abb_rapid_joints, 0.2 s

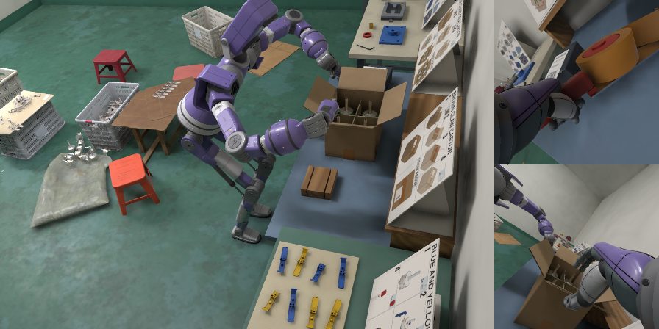R joints 102 56 -46 78 135 -81 -61, 541 -213 289, 6 53 -85, 10 84 53, 62, tips 15 9 124, 24 85 125, 6 85 125, -10 41 66. L joints 121 71 -111 117 41 -79 91, 480 379 30, -12 13 -98, -79 -61 1, 0, tips 38 -74 93, 18 -31 98, 5 -31 75, -9 -27 72. Torso joints 338. Base. Camera 844 -1533 1326, -34 66 -67, 93 34 -14
T_ROB_R: MoveAbsJ [102.0,56.4,-45.7,77.9,134.9,-81.1,-60.6], vmax, fine, tool0;
T_ROB_R: g_MoveTo 61.7;
T_ROB_R: Set_thumb [15.4,8.6,124.3];
T_ROB_R: Set_index [24.0,85.4,125.2];
T_ROB_R: Set_middle [6.1,85.1,125.2];
T_ROB_R: Set_ring [-9.9,40.6,65.7];
T_ROB_L: MoveAbsJ [121.1,71.3,-110.8,116.5,41.4,-79.4,91.3], vmax, fine, tool0;
T_ROB_L: g_MoveTo 0.0;
T_ROB_L: Set_thumb [38.0,-74.0,93.3];
T_ROB_L: Set_index [18.0,-31.0,98.1];
T_ROB_L: Set_middle [5.4,-31.0,74.6];
T_ROB_L: Set_ring [-8.6,-26.8,71.9];
Set_torso [337.7];
Set_base [0.0,0.0,0.0];

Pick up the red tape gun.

T_ROB_R: MoveAbsJ [102.0,56.3,-45.6,77.7,134.9,-81.7,-61.1], vmax, fine, tool0;
T_ROB_R: g_MoveTo 61.4;
T_ROB_R: Set_thumb [15.4,8.5,124.3];
T_ROB_R: Set_index [24.0,85.2,125.2];
T_ROB_R: Set_middle [6.1,85.2,125.1];
T_ROB_R: Set_ring [-9.9,40.6,65.8];
T_ROB_L: MoveAbsJ [119.7,71.5,-110.9,116.3,39.8,-77.8,92.7], vmax, fine, tool0;
T_ROB_L: Set_thumb [33.1,-91.0,70.7];
T_ROB_L: Set_index [17.8,-29.9,97.3];
T_ROB_L: Set_middle [5.4,-32.4,71.3];
T_ROB_L: Set_ring [-8.6,-27.5,69.3];
Set_base [0.0,-0.2,0.0];
